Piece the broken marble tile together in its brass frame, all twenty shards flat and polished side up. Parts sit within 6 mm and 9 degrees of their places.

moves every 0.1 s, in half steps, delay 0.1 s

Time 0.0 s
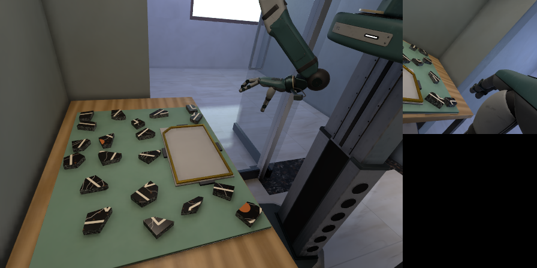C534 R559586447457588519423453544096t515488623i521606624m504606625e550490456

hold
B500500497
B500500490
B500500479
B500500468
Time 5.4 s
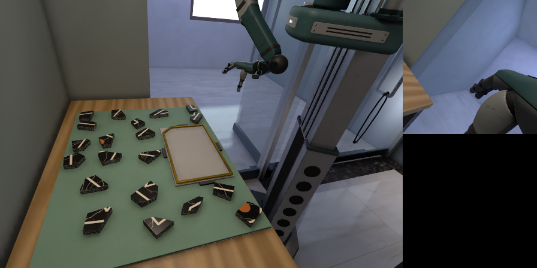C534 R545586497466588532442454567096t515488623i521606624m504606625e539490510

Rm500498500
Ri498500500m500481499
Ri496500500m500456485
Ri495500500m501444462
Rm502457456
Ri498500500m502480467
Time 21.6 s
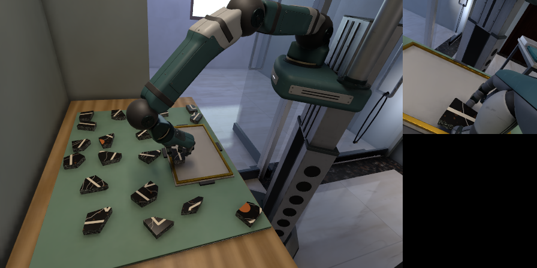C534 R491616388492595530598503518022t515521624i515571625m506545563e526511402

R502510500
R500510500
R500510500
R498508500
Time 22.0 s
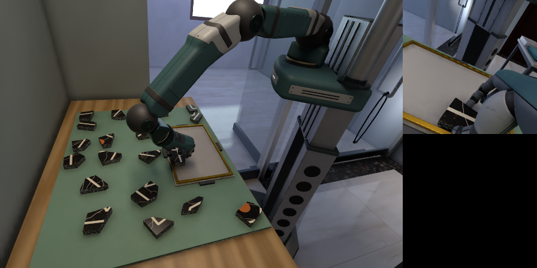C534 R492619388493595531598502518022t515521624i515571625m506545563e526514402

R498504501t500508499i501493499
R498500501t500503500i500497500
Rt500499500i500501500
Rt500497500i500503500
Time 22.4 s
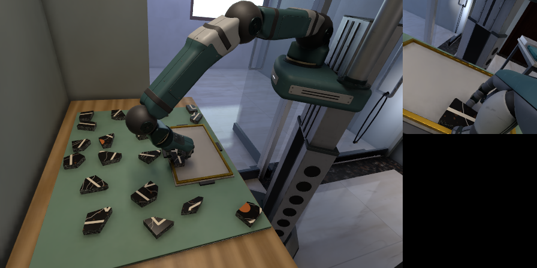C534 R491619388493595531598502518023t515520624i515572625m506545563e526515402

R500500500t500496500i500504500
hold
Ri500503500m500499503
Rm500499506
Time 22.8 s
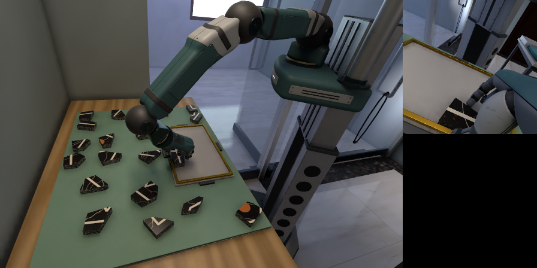C534 R491619388493595531598502518029t515516624i515576625m506545563e526515402

hold
Ri500501500m500500506
Rm500500506
Rm500500505
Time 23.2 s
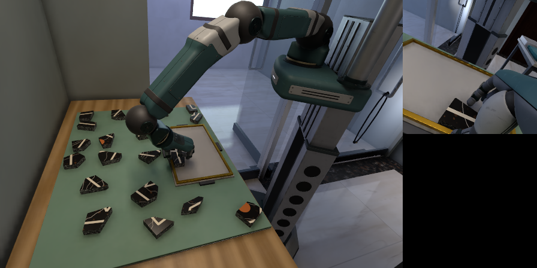C534 R491619388493595531598502518030t515516624i515578625m506544571e526515402

hold
hold
R499478496501504506500m500500501
R499458485503510515500t500497500i500503500
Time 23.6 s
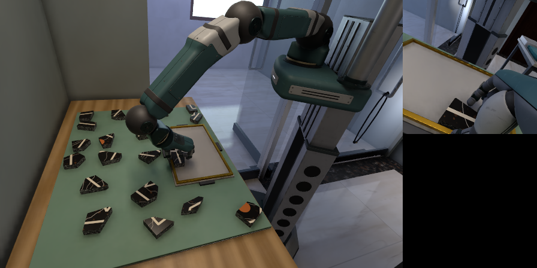C534 R491618387491595531599504516030t515516624i515578625m506544574e526513402

R497458468506522528500
R496472450506534543500t500497500
R494482441503542548500
R492488438499548547500
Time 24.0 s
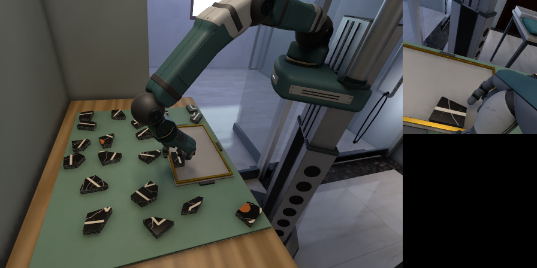C534 R490611380476590538596526499034t515513624i515580625m506544574e529504399

R490492440495552546500
R490494440490554543500
R489496442486554540500
R489498442483556537500
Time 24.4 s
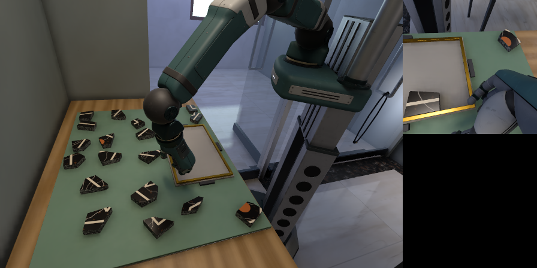C534 R487609365463581547571556458034t515513624i515580625m506544574e535495395

R489498442480558532500
R489498442475558529500
R489500442471556526500
R491502442468556523500
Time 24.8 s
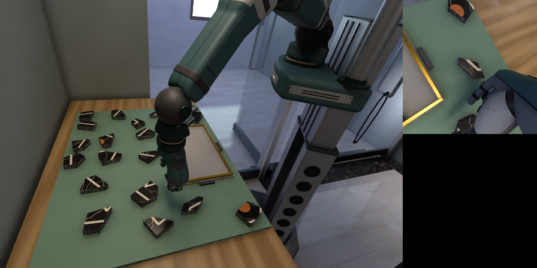C534 R485609354466581548538559429034t515513624i515580625m506544574e538492393

R493502443467558519500
R493502445463556516500
R493506445460554513500
R495508445456554510500
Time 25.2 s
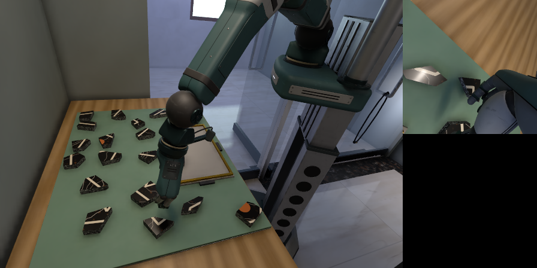C534 R483610339475589537491536407034t515513624i515581625m506544574e540490392

R496514448455552506500
R498518450456546504500
R499528461463536501500
R498532473471526501500
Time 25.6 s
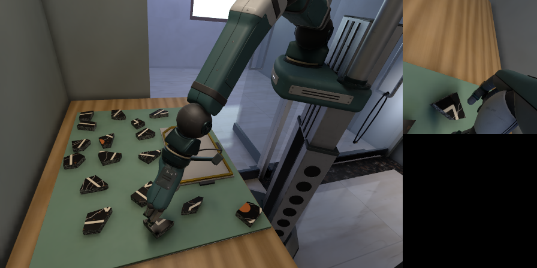C534 R483613329481597518461509408034t515513624i515581625m506544574e541492390

R499524485484514500500
hold
hold
hold
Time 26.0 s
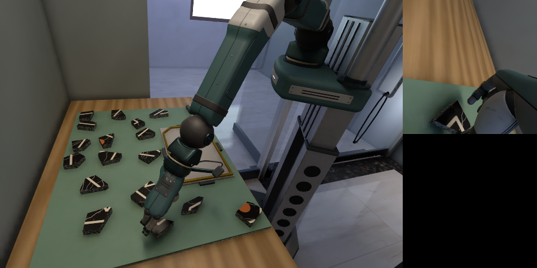C534 R482617326482598510453500412034t515513624i515581625m506544574e540497389

R502508500
R502516500t500506500i500495500
R500518500
R500516502i500495500
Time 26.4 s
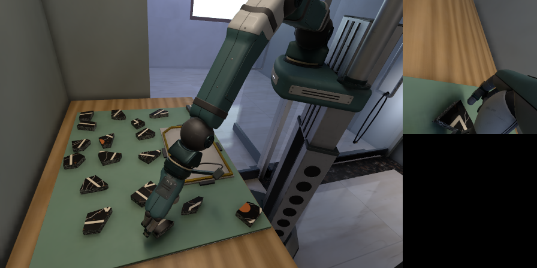C534 R483619326482598510453500412031t515515624i515578625m506544574e540498389

R501510502t500504500i500495500
Rt500504500i500495500
Ri500495500
Rt500504500i500495500
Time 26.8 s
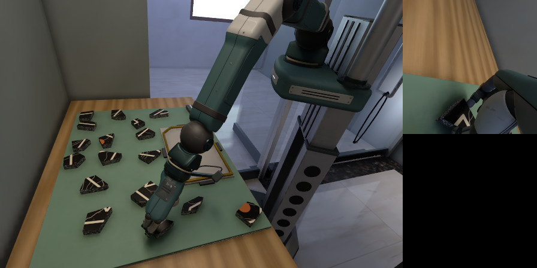C534 R483621326482598510453500412022t515521625i515572626m506544574e540500388

Rt500501500i500499500
Rt501505499i501495499m500500499
Ri501494499m500500497
Rt501507499i501493499
R500500500500498502500t500507499m500500497
R500500500502492507500i501493499m500500497
R502500500505484512500m500500497
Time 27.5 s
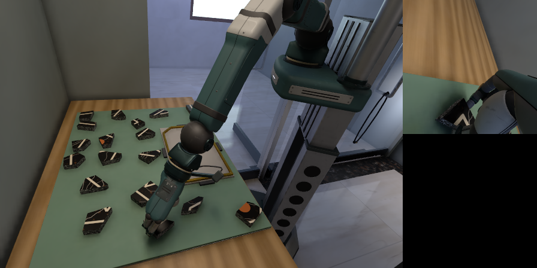C534 R483621326481598510454500411021t516522624i515571626m506544571e540500388

R504500499506478516500t500507499m500500497
R506500499508476518500t500508499m500500497
R504500501507474520500m500500497
R504502501507474522500i500492498m500500497
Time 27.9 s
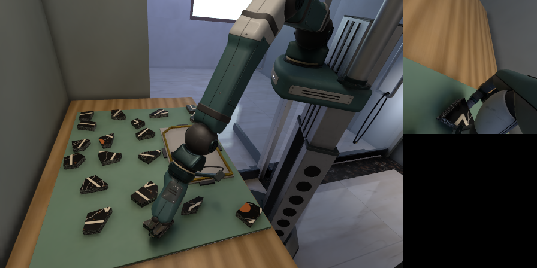C534 R483621326468594511469500405020t515522624i516571626m506544567e541499388

R506502501507474524500m500500497
R506502501504476526500m500501498
R503502503502478525500m500501498
R503502503502480525500t500509498
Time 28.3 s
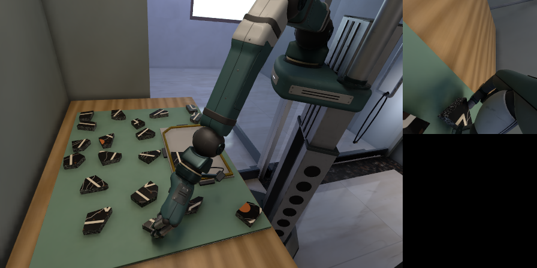C534 R483621326449586507487500401020t515522625i515570625m506544564e542499387

R503502503502482525500i501492498
R504498501501486521500
R504474501501492513500i502491498
R501450504500500502500
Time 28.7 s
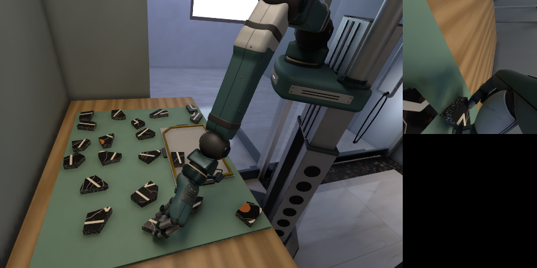C534 R483620326436576501499500400020t515522624i515570625m506545563e542500386

R497442522497514485500t501510498i502490498
R496448544495530468500i501490498
R494462558494542457500
R492476566493548453500
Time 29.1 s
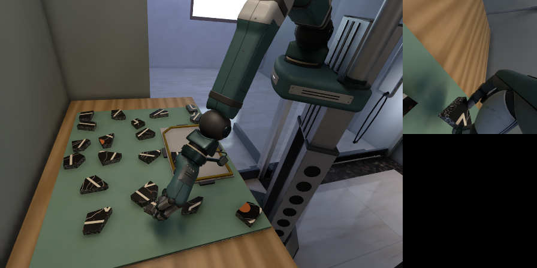C534 R484609334452587508481499402020t515523624i516570625m506545563e543486392

R494484568495552453500
R494488568494554455500
R495490571494556457500
R495492571495556460500
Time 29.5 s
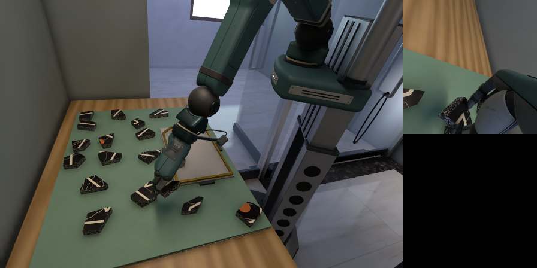C534 R484607347484597516449505414020t515523624i515570625m506545563e541481397

R496494569497558462500
R498496567499558463500
R500498570498560465500
R502498570500560467500
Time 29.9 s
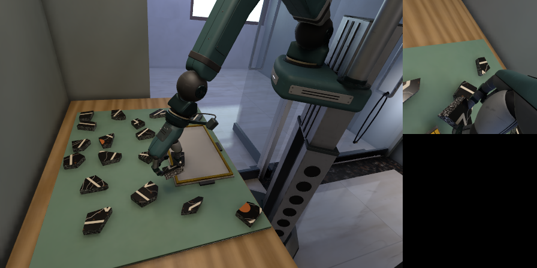C534 R485606361518598512421522443020t515523624i515570625m506545563e538477404

R504500571501562469500
R504500569501562469500
R504500569503562472500
R507500567505562472500
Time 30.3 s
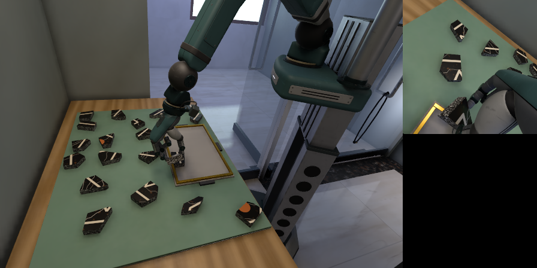C534 R488606377545589496411544489020t515523624i515570625m506545563e534475412

R510500568506564473500
R512502569508564475500
R513502567510562476500
R515504567510564476500
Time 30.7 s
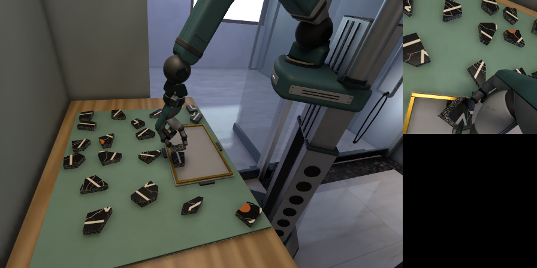C534 R490606389554581478423558527020t515523624i515570625m506545563e532474417

R517504566512564476500
R520502562514562477500
R521502560516562477500
R521504560518562477500
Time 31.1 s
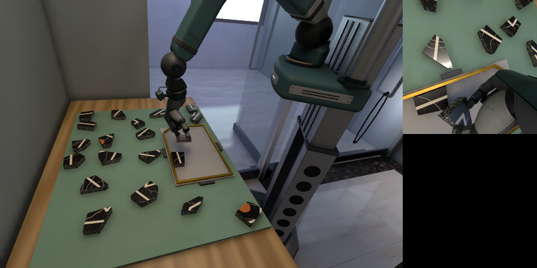C534 R494606403552575460456564563020t515523624i515570625m506545563e529474424

R523504559520562478500
R523504557522562478500
R526504556524560479500
R526504554526560477500
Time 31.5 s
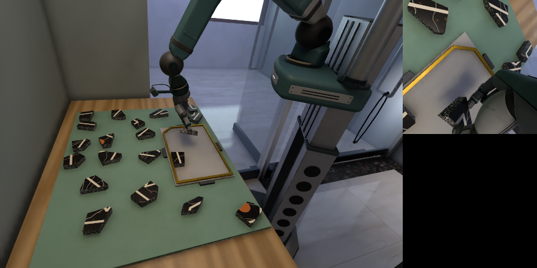C534 R499607417541575448506555583020t515523624i515570625m506545563e525476432

R527504552528560478500
R525506551530558478500
R525508551532556477500
R525508549534556477500
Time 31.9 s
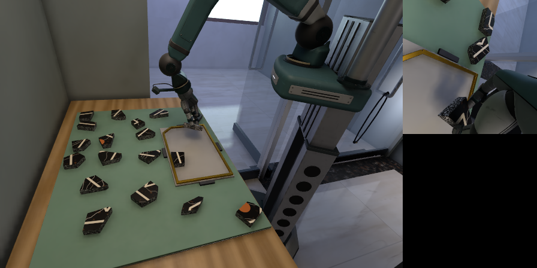C534 R503608428532580448546535582020t515523624i515570625m506545563e523478437

R525510549536554478500
R524514547536550478500
R520524538529538480500
R515530524522526485500
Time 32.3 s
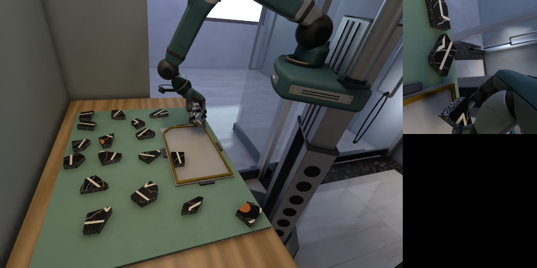C534 R509612440527587460579503561020t515523624i515570625m506545563e518487444

R508520510512514493500
R501506502
R500500500500500500500
hold
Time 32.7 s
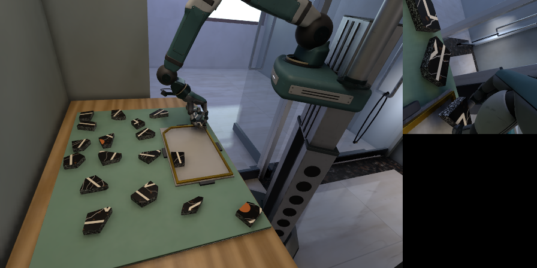C534 R510615442528589463583497555020t515523624i515570625m506545563e517490445

hold
R500502500501500496500
R498504500500500492500
R498506500500500490500
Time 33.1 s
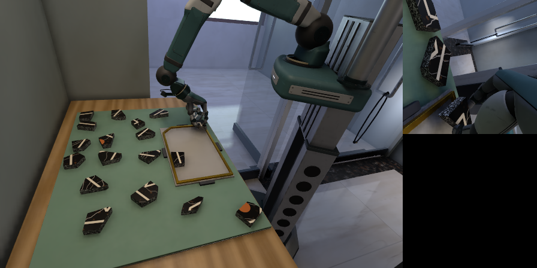C534 R510615442530588463583495555020t515523624i515570625m506545563e516491445

R498506500500500490500
R500508500499500494500
R500510502
R500510502
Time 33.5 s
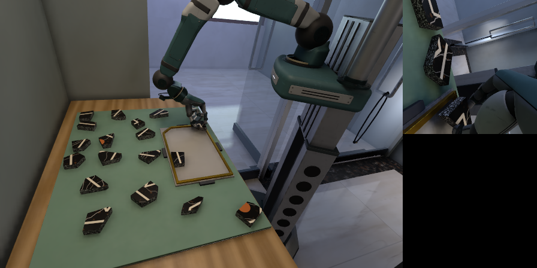C534 R510617442535586463582490556020t515523624i515570625m506545563e515496444

R498510500
R500508500
R501504502498500500500t501508499i501492499
Rt500503500i500497500
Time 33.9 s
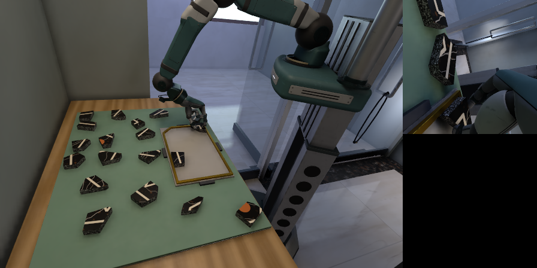C534 R509619442535586463582490556020t515523624i515570625m506545563e514498445

Rt500499500i500501500
Rt500497500i500503500
Rt500496500i500504500
Rt500496500m500500501
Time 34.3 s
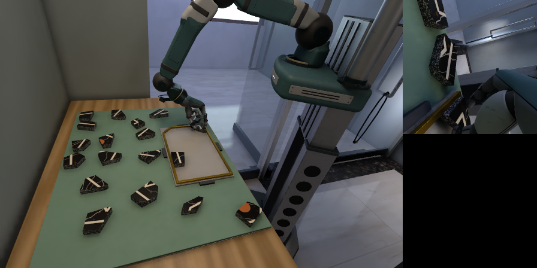C534 R509619442535586462582491556024t515520624i515573625m506545563e514498445

Ri500503500m500499505
Rm500500506
Rm500500506
Ri500501500m500500506
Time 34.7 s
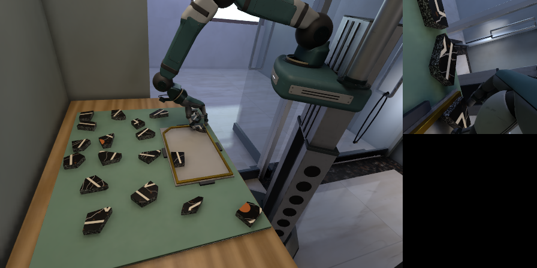C534 R509619442535586462582491556028t515517624i515576625m506544568e514498445

Rm500499505
hold
Rm500500502
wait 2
R500486500
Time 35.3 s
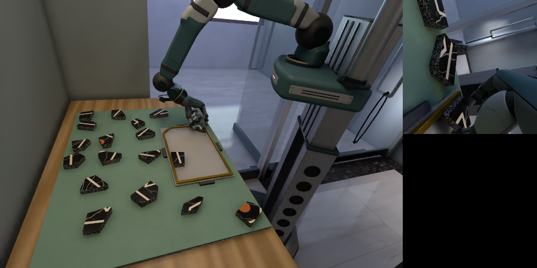C534 R509619442535586462582491556028t515517624i515576625m506544574e514498445

R500474500
R502478500
hold
hold
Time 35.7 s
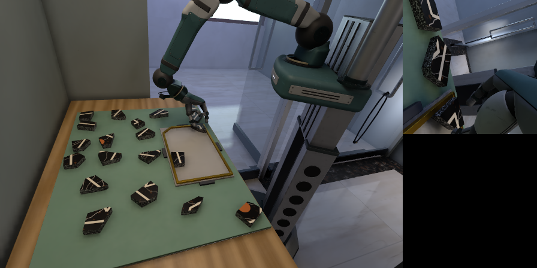C534 R510615442535586462582491556028t515517624i515576625m506544574e515495445

hold
Rt500499500i500502500m500500501
R500500500t500493501i501509501m499501512
Rt500483501i503517501m498511533
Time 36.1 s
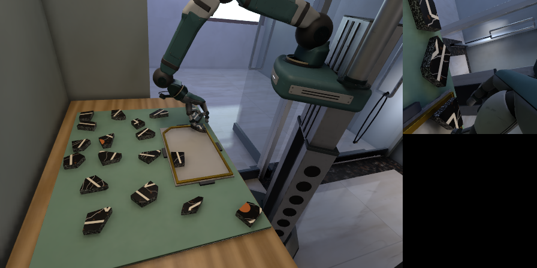C534 R510615442535586462582491556029t515517624i515577625m506544575e515495445

Rt500478500i505525499m498541547
Rt500478498i505518499m499555539
Rt500485498i503512498m500546519
Rt500492498m500526503
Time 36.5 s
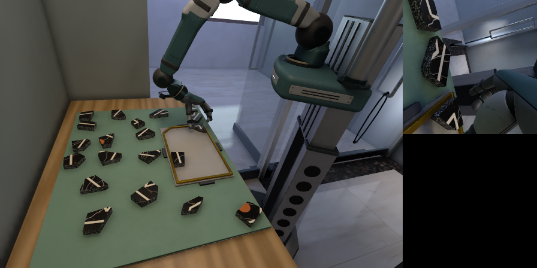C534 R510615442535586462582491556092t515491624i521604625m504593626e515495445

Rm500514499
hold
R498498500
R490484491493492504500
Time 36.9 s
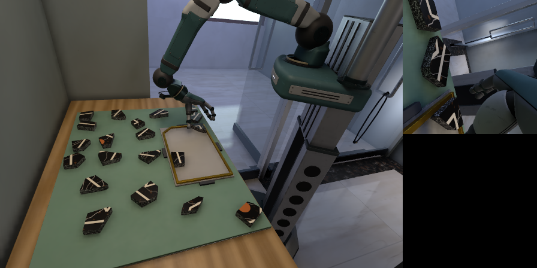C534 R510615442535586462582491556096t515488623i521605624m504606625e515495445

R477470482483482510500t500510501i500495501m500494500
R465468473473470518500t500516501i500488501m500488500
R455476465466462523500t500515501i500487501m500488500
R446482458461454524500t500505500i500489500m500488500
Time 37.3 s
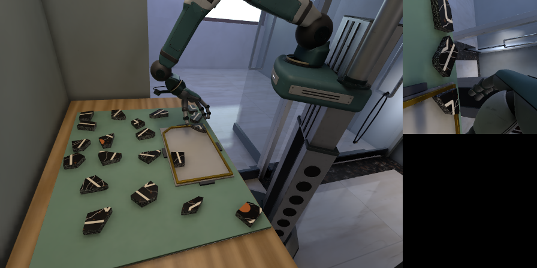C534 R504610437534583455572508569083t515499624i521596626m504598625e517490443

R445486456463450526500t500503500i500497500m500495500
R445490456465450527500t500502500i500501500m500500501
R447492456467448525500t500507500i500499500m500501500
R445492454469446526500t500501500m500498500
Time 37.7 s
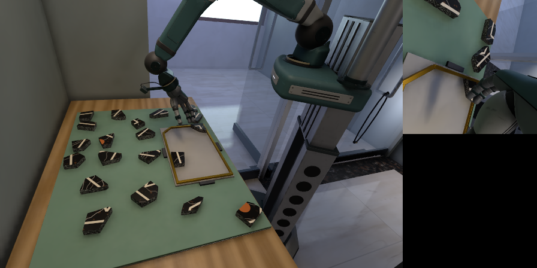C534 R492607427538576447539539583072t515504624i521591626m504592626e519485439

R443494454471446526500t500503500i500499500
R446496452474444525500t500498500i500499500
R446496450476442525500
R446496450477442525500m500499500
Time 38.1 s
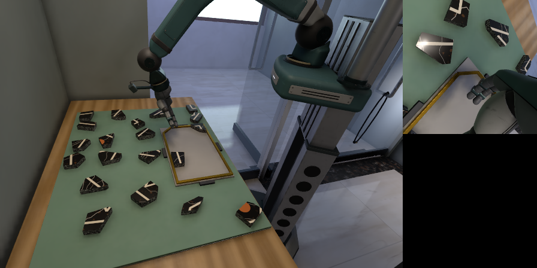C534 R481606416546572449495560580068t515506624i521589626m504590625e521484434

R447496448479442526500
R449498447484442525500
R451500445486442525500
R451500445488440526500
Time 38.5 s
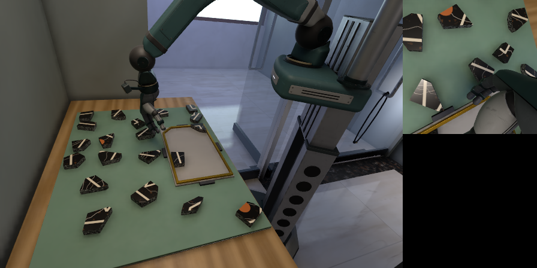C534 R470605405554575461452565559069t515505624i521589626m504589625e521486429

R452498443489440528500
R454500442491440529500
R457502440493440529500
R457502440495440530500
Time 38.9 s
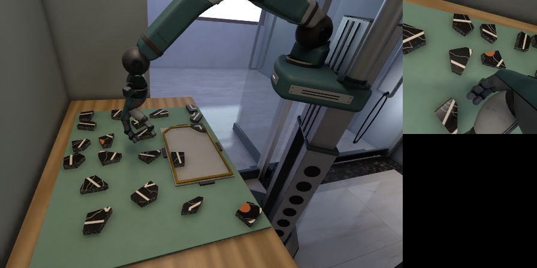C534 R459605393552583479420555524069t515505624i521589626m504589625e521489424

R457502440497440530500
R459504439499442531500
R461506437501442531500
R464508436502442533500
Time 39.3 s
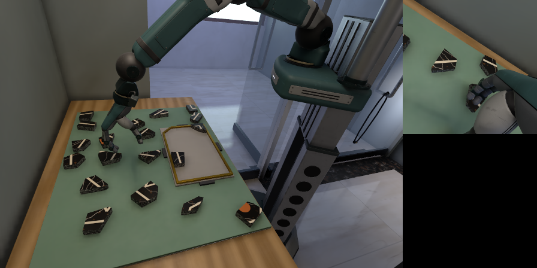C534 R448606379534594501408534479069t515505624i521589626m504589625e522495417

R464508436504442534500
R464512436506444536500
R466516436508446537500
R468520435510446537500
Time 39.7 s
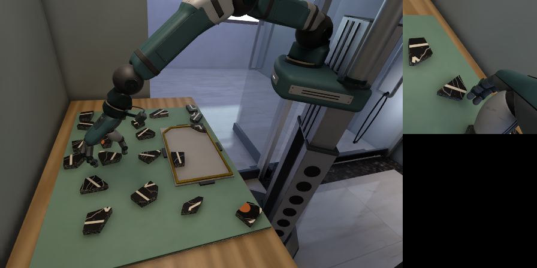C534 R440608367509599513417515447069t515505624i521589626m504589625e522501412

R469524439512450538500
R475534451509460533500
R484538465507472524500
R492526482503486513500
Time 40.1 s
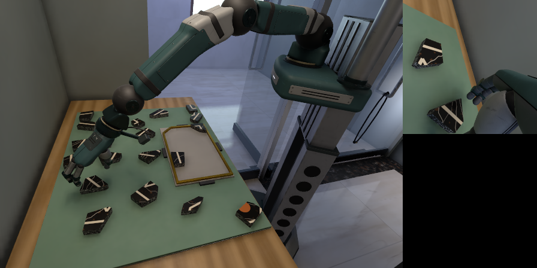C534 R433614356479596519437502423069t515505624i521589626m504589625e523511407

hold
hold
R502500500
R502502500500500500500
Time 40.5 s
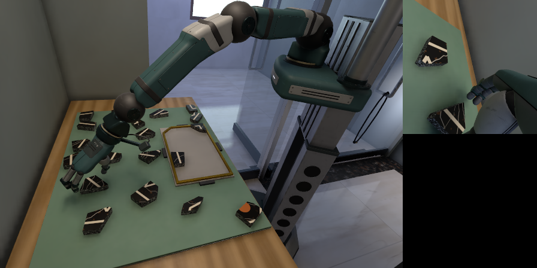C534 R432616354475595519439500420069t515505624i521589626m504589625e523516406

R500506498
R500512498
R502516499
R502516500t500505500i501497500m500495500
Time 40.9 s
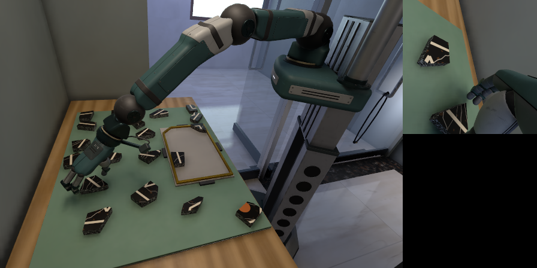C534 R432618354475595519440500420069t515505624i521589626m504589625e523517406

R500514500
R500514500i500496500m500495500
R500510500t500504500i500496500m500495500
Rt500504500i500496500m500495500
